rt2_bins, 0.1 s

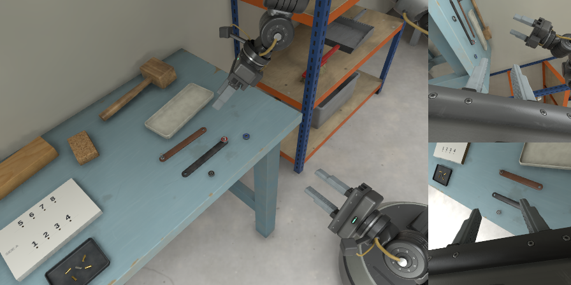R 497 -528 210, 60 -28 -75, -67 -69 -27, 65. L 463 -234 134, 8 -100 2, -50 -2 86, 40. Camera 813 -11 751, -31 -57 -76, -81 58 -11

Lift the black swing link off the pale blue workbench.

0 128 125 121 130 137 117 104 127 126 127 129 131 128 163
